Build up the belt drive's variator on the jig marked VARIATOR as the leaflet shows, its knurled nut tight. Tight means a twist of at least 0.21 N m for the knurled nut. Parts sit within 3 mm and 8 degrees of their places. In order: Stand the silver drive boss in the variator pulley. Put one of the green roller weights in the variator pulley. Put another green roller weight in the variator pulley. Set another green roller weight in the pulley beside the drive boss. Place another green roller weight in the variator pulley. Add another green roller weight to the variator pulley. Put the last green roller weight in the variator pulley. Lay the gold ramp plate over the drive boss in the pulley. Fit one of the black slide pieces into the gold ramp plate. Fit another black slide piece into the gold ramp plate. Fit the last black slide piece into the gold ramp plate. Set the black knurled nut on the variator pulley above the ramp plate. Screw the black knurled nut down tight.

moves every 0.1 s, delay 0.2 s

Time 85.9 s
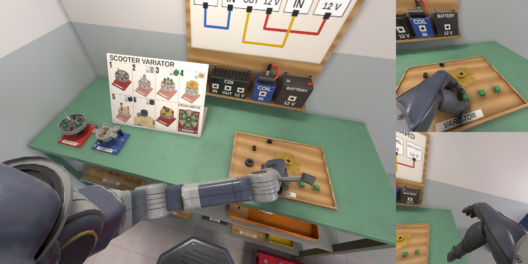C552 R621572274500587549569464563096t515488623i521606624m504606625r487607622l472604602e602609203 L578648315556582489481500402004t515468625i516441626m506456574r490460566l479461560e467626289 E518552

L499495499t502485494i503515493m500500497r500500497
L497488500m500500497l501500497
L486478503500497502500t501485495m500500497r500500497
L473470507501495503500m500500497r500500497l501499498
L462472511501494503500m500500497l500500498e487503498
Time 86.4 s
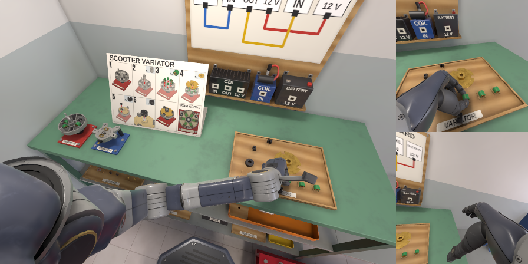C552 R621572274500587549569464563096t515488623i521606624m504606625r487607622l472604602e602609203 L578646315556582489481500402002t515467624i517443625m506456571r490460563l479461557e467626290 E518552

L454478513500493504500m500500497r500500497l500500498e482505494
L451483514500493504500e481507488
L451486514500493504500t502486495m500500497r500499497l500499498e482507485
L450488514500493504500e483507484
L449488515501493504500m500500497r500499498l500499498
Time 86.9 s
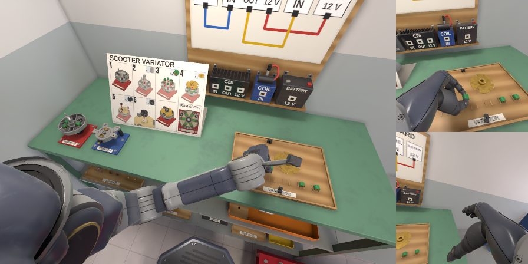C552 R621572274500587549569464563096t515488623i521606624m504606625r487607622l472604602e602609203 L557633321552585496492500400002t515467624i517443625m506456567r490460559l479460554e460628286 E518552

L449489515500493505500
L450490514500493505500
L450492515500493504500t502485496m500499499r500499499l500499499
L449492515500493504500
L449492515499493504500
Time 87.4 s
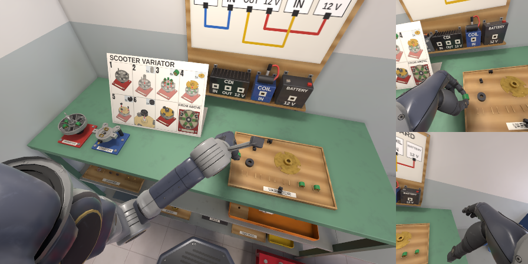C552 R621572274500587549569464563096t515488623i521606624m504606625r487607622l472604602e603609203 L530626330546589503506500400002t515467624i517443625m506456563r490459557l478459552e452631276 E518552

L449493514499493504500t503485495r500498499
L449493515500493504500
L450494515499493504500
L450494515499493504500
L450494515500493504500
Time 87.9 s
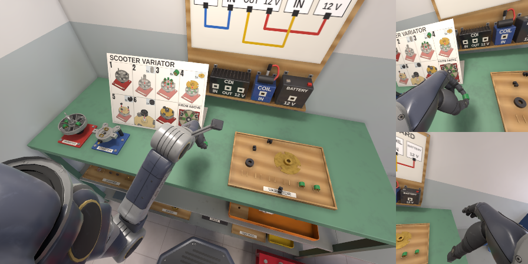C552 R621572274500587549569464563096t515488623i521606624m504606625r487607622l472604602e603609203 L502622338539592507519500402003t516466624i517443625m507455563r490457556l478458551e450633269 E518552

L450495514499493504500
L450495514499493504500e491497510
L450496515499493504500
L449496515499493504500
L450496515499493504500
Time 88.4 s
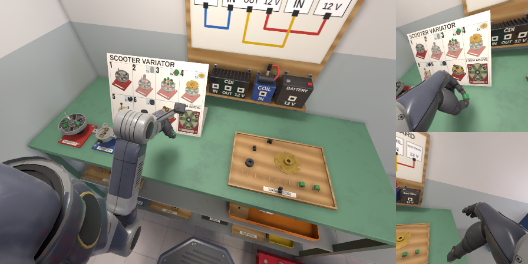C552 R621572274500587549569464563096t515488623i521606624m504606625r487607622l472604602e603609203 L474620347531595510532500405003t516466624i517443625m507455563r490457555l478458551e447632271 E518552

L450497515498493504500
L450497515498493504500
L450497515499493503500
L450498514499493503500
L450499514499493504500
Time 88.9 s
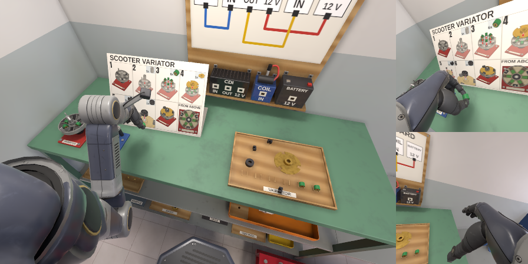C552 R621572274500587549569464563096t515488623i521606624m504606625r487607622l472604602e603609203 L446618356523597510544499410003t516466624i517443625m507455563r490457556l478458551e441630279 E518552

L450499515498493504500e482491512
L450499515498493504500e480490513
L450500515499493503500e482490512
L450501515499493503500
L450502515498493504500
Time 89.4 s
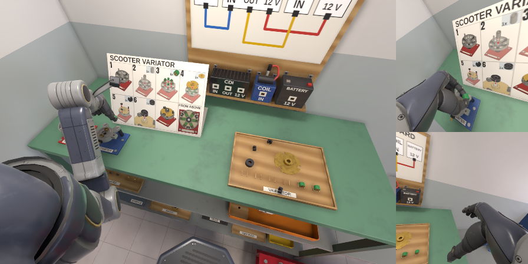C552 R621572274500587549569464563096t515488623i521606624m504606625r487607622l472604602e603609203 L418618364515598509555499417003t516466624i517443625m507455563r490457556l478458551e432625286 E518552

L451504515498493504500
L452505515498493503500
L452507514498493503500
L454512513498493504500
L459516512499493503500
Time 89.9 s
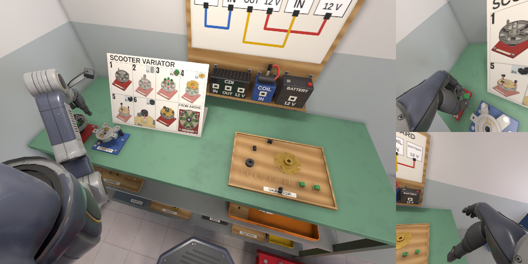C552 R621572274500587549569464563096t515488623i521606624m504606625r487607622l472604602e603609203 L390620373509599506566499425003t516466624i517443625m507455563r490457556l478458551e423618293 E518552

L473516509499495503500
L488514504499497502500
L497508501
hold
L501499499501500501500
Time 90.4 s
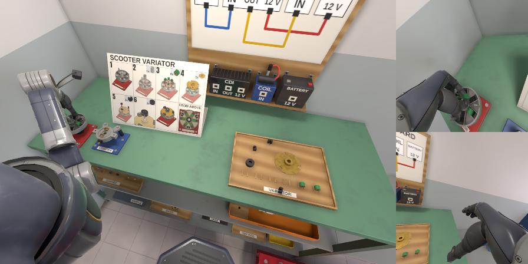C552 R621572274500587549568464563096t515488623i521606624m504606625r487607622l472604602e603609203 L372628378504600503573499432003t516466624i517443625m507455563r490457556l478458551e419613297 E518552

hold
hold
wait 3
L501499499
hold
hold
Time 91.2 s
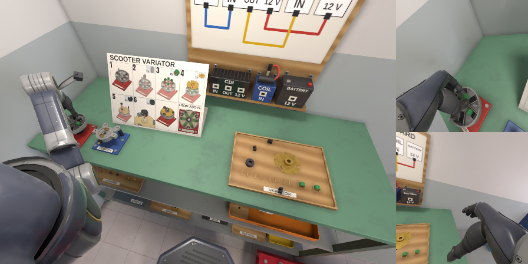C552 R621572274500587549569464563096t515488623i521606624m504606625r487607622l472604602e603609203 L372628378503600504573500432003t516466624i517443625m507455563r490457556l478458551e419614297 E518552

hold
L500502498e497500497
L500504498
L500507498i501513495
L500510499500501499500
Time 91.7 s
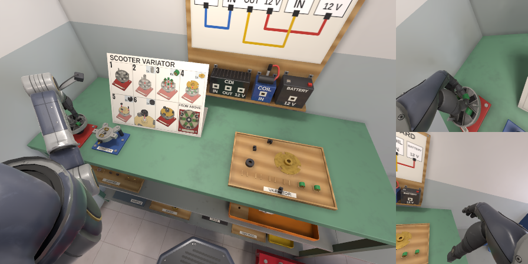C552 R621572274500587549569464563096t515488623i521606624m504606625r487607622l472604602e603609203 L372629378503600504573500432003t516466624i517443625m507455563r490457556l478458551e419614296 E518552

L500511499
L500510499500500500500
L500507499
L500504499
L500502499
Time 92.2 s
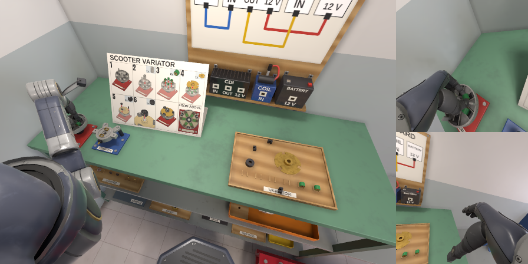C552 R621572274500587549569464563096t515488623i521606624m504606625r487607622l472604602e603609203 L372635378504600504573500431003t516466624i516443625m507455563r490457556l478458551e420615294 E518552

hold
hold
L500500499t502489497i502510497
Lt500496499i500504499
L500500499t500501500i500499500
Lt500502500i500498500
